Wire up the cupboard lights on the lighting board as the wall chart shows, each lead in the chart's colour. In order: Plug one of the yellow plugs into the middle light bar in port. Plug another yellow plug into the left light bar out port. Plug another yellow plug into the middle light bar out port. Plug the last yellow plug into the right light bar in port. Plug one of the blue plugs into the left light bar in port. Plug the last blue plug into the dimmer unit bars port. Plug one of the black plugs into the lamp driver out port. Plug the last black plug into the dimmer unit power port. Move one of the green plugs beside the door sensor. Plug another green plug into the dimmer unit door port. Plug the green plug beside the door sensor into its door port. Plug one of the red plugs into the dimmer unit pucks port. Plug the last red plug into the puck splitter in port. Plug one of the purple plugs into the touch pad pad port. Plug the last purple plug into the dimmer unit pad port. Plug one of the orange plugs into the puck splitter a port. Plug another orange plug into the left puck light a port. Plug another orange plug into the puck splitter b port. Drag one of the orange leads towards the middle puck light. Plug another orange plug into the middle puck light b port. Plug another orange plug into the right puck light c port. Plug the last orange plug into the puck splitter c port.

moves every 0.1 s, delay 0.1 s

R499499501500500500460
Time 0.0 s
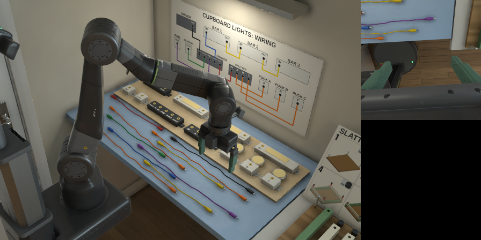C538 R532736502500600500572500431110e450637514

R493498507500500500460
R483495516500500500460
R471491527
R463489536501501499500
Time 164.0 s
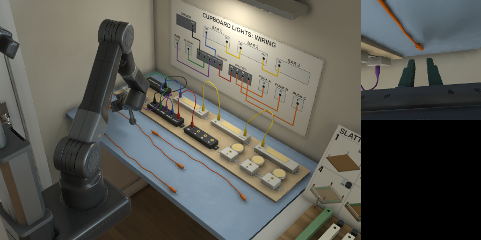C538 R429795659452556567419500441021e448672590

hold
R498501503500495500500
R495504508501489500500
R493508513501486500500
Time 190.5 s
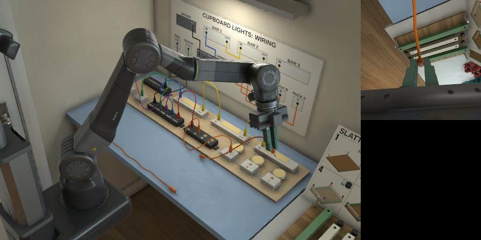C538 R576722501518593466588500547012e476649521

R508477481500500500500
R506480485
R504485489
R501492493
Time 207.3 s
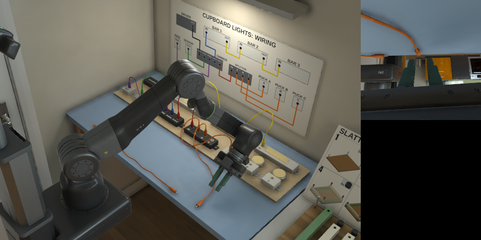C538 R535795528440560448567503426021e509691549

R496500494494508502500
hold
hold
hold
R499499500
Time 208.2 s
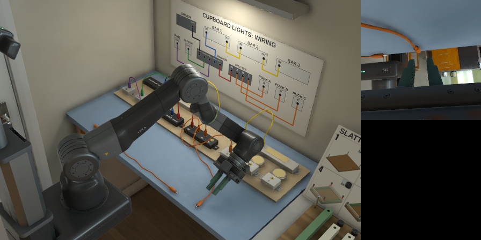C538 R532796525438556446566500425021e510693549

R478510489500488500500
R483513490500492500500
R489514492500496500500
R493513494
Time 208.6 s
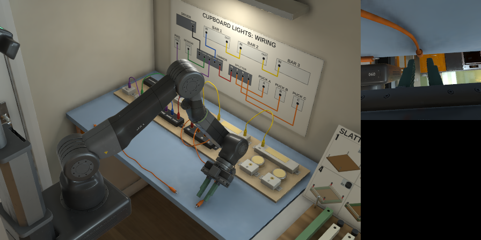C538 R524801521446556437576500435021e507690552

R495510496
R497505498
R498501499
hold
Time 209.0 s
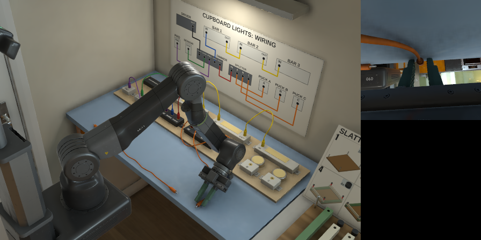C538 R522805519446556437576500435021e508693552

R499499500500500500479
hold
hold
hold
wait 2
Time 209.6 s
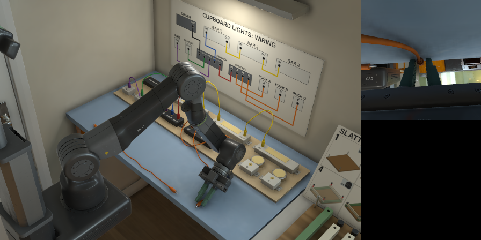C538 R522805519446556437576500435012e508693552

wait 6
R498499500
hold
hold
hold
R503488504501500499500
R508477508503500497500
R515469515510499491500
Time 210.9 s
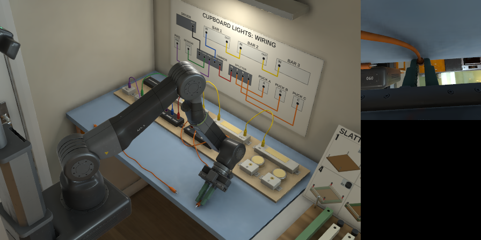C538 R523803520446556437576500435012e507691552

R522467520517498486500
R528471525522498481500
R531479527526498479500
R531484527528497478500
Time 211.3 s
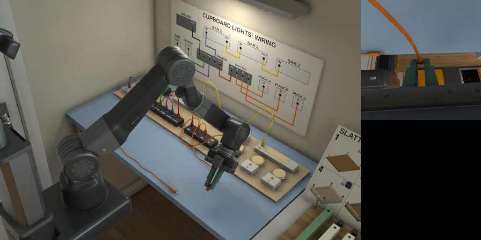C538 R534790530464582455578500437012e494670545

R529487525529497478500
R527490524529498478500
R528491524529498478500
R529492524529497478500
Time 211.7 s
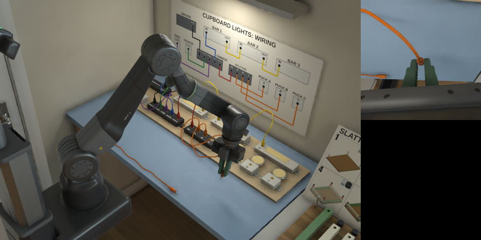C538 R545785539491599489580501440012e487660538

R530494525530497479500
R534498529530498480500
R538501532528498481500
R537506533518499487500
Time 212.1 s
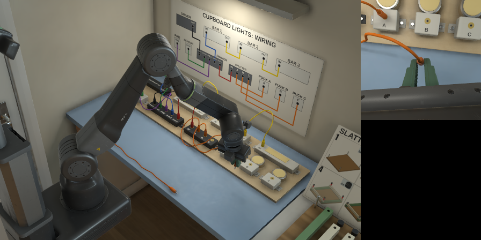C538 R559783551521593531583501444012e486658531

R532510530509499494500
R521515523503499498500
R511517512
R503511505
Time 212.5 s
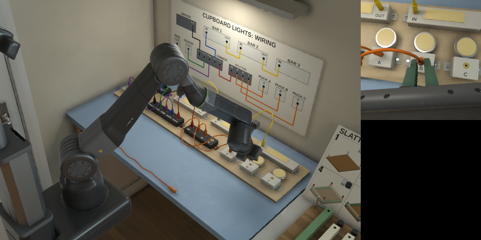C538 R573787563531583547584500445012e495666532

hold
hold
R498501500
R499503501
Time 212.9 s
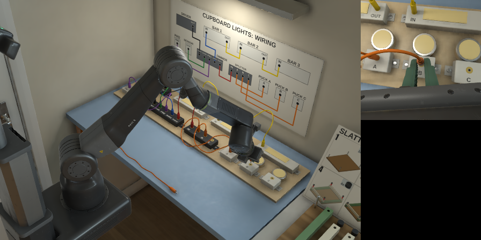C538 R574790564531583547584500445012e497668533

R499504501
R499504500
R498504499
R498504500
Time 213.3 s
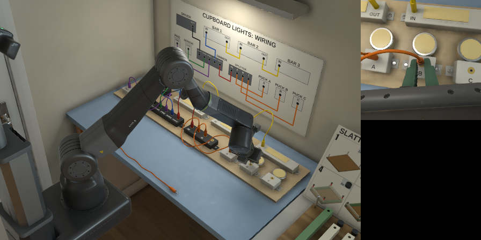C538 R574792565531583547584500445012e498669533

R498504500
R498506500
R498508500
R499509500
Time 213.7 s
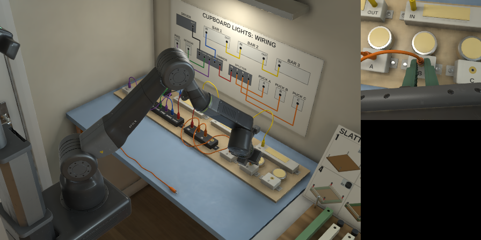C538 R574794564531582547583500445012e499670533

R498508500
R498510500499500501500
R498510500
hold
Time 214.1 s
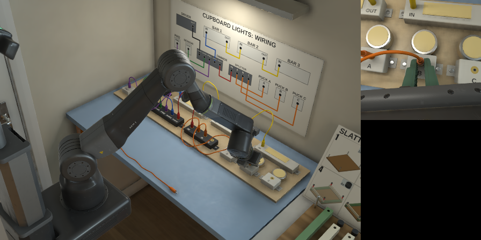C538 R574796564532582548583500445012e500672533

hold
R498503500
R498500500499500501512
R498499500
hold
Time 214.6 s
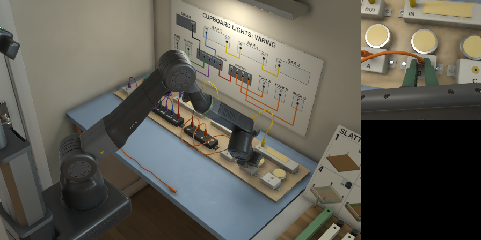C538 R574796564531582547583500445012e500671533

hold
hold
R499499500
R498497499
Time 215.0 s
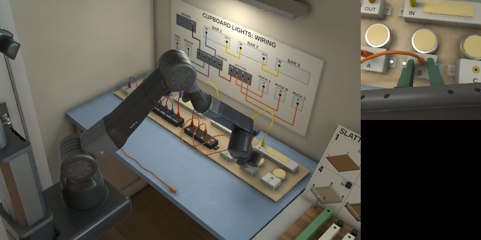C538 R574796564531583547584500445024e500671534

R493486493
R486475484499500500500
R470477473496497502500
R456487467492492505500
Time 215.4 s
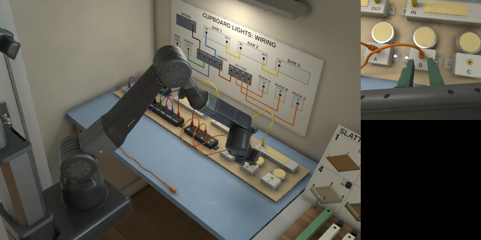C538 R568788558529584545584500446024e493664530

R449494474485485508500
R448498484478480510500
R451501491474478510500
R456501493473478508500
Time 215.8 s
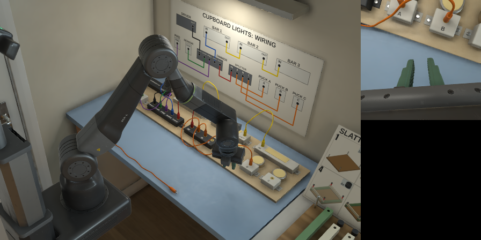C538 R549787550511595529594499467024e486658530

R460501495473478506500
R461501495473477503497
R462502495472477501500
R463502496472478499500
